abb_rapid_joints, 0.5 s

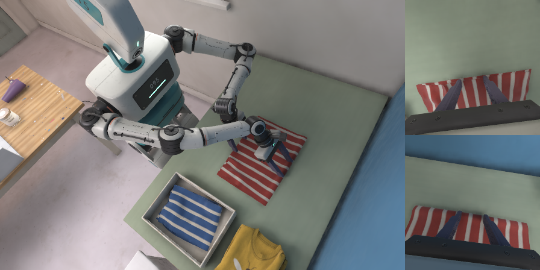R joints 87 -15 -112 40 -106 58 67, 670 75 24, 53 -1 -85, -1 -100 0, 66. L joints 69 27 -79 107 63 -94 75, 449 80 19, 17 0 -98, 1 100 0, 65. Torso joints 301. Base. Camera 770 -321 1004, -43 30 -85, 80 57 -20
T_ROB_R: MoveAbsJ [86.5,-14.7,-111.7,40.0,-106.4,57.8,66.6], vmax, fine, tool0;
T_ROB_R: g_MoveTo 65.7;
T_ROB_L: MoveAbsJ [69.1,27.5,-79.1,107.0,62.9,-93.7,75.1], vmax, fine, tool0;
T_ROB_L: g_MoveTo 64.9;
Set_torso [300.9];
Set_base [0.0,0.0,0.0];

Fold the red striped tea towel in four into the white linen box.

T_ROB_R: MoveAbsJ [85.6,-15.1,-112.1,39.0,-106.8,57.2,66.5], vmax, fine, tool0;
T_ROB_L: MoveAbsJ [68.5,27.5,-79.4,106.4,62.3,-92.9,74.7], vmax, fine, tool0;
Set_base [-0.2,-0.1,0.0];
